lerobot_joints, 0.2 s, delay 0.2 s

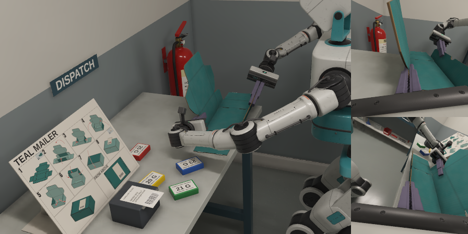R joints 82 63 -100 117 -44 31 -89, 406 -53 858, 7 88 -47, 95 9 31, 3. L joints 67 42 -84 58 -14 68 -90, 566 114 853, 4 -98 -17, -97 -9 24, 2. Torso joints 255. Base. Camera -100 1562 1698, 43 -78 -47, -89 -44 -9
{"right_j1.pos": 82.2, "right_j2.pos": 62.9, "right_j3.pos": -100.2, "right_j4.pos": 116.7, "right_j5.pos": -44.0, "right_j6.pos": 31.3, "right_j7.pos": -88.6, "right_grip.pos": 2, "left_j1.pos": 67.2, "left_j2.pos": 41.9, "left_j3.pos": -84.0, "left_j4.pos": 58.4, "left_j5.pos": -13.7, "left_j6.pos": 68.5, "left_j7.pos": -89.9, "left_grip.pos": 2, "t1.pos": 254.8, "forward.pos": 0.0, "left.pos": 0.0, "turn_left.pos": 0.0}

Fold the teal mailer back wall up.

{"right_j1.pos": 82.1, "right_j2.pos": 62.7, "right_j3.pos": -100.1, "right_j4.pos": 116.6, "right_j5.pos": -44.0, "right_j6.pos": 31.2, "right_j7.pos": -88.5, "right_grip.pos": 39, "left_j1.pos": 66.8, "left_j2.pos": 41.6, "left_j3.pos": -83.9, "left_j4.pos": 57.8, "left_j5.pos": -13.7, "left_j6.pos": 68.7, "left_j7.pos": -90.7, "left_grip.pos": 0, "t1.pos": 254.5, "forward.pos": 0.1, "left.pos": 0.0, "turn_left.pos": 0.0}
